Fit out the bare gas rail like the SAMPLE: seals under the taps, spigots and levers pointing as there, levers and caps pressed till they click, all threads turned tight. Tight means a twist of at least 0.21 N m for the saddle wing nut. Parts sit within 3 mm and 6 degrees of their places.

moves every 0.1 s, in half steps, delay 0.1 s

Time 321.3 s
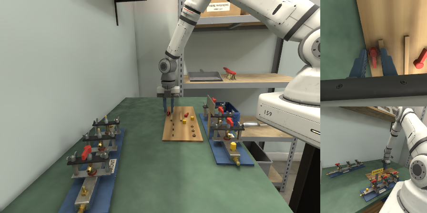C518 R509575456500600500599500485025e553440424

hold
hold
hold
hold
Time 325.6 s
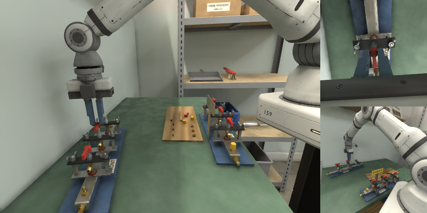C518 R452549364500600500599500512014e534446370

R501510502
R501508502
R500510500
R500510500
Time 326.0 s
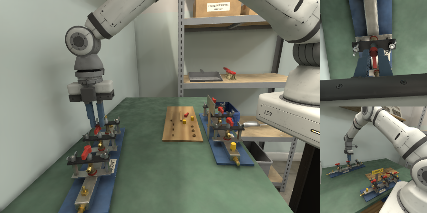C518 R452552365500600500599500511014e534447370

R500510500
R500510500
R500514500
R500518500
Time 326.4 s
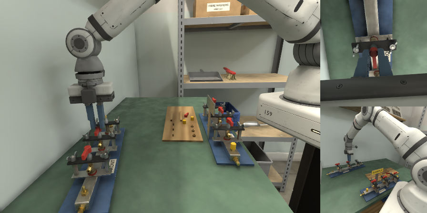C518 R452552365500600500599500511014e533447370

R500524500
R497502499500500500500
hold
hold
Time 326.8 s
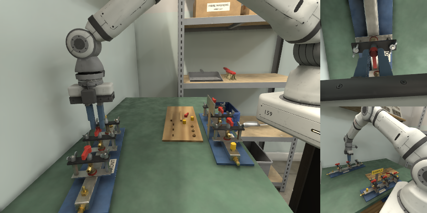C518 R452553365500600500599500511014e533447370

hold
hold
R497496499
R497494499
hold
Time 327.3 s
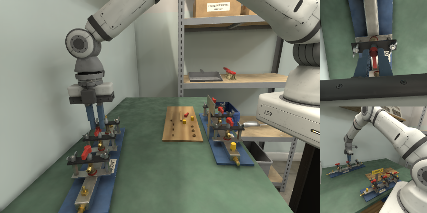C518 R452553365500600500599500511014e533447370

hold
R500500500500500500500
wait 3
R500500500500500500510
R500500500500500500508
hold
hold
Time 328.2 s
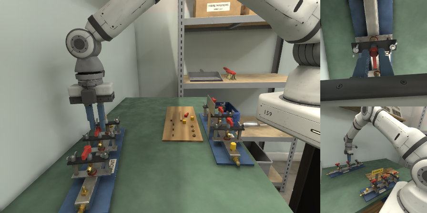C518 R452553365500600500599500511021e533447370

R500492500
R500474500
R508464510500502500500
R527466528500508500500
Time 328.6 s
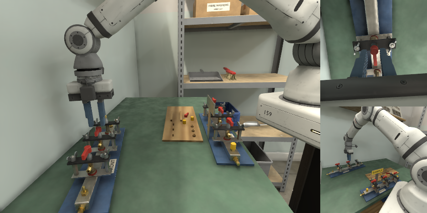C518 R452549365500600500599500511022e534446370

R549474551500512500500
R564486565500514500500
R571498575500514500500
R574506575500516500500
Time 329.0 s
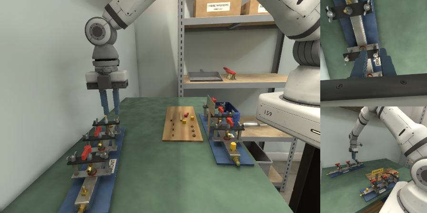C518 R463545376500600500600500503022e540437375

R574510575500516500500
R574512575500516500500
R574514575500516500500
R574516575502516499500
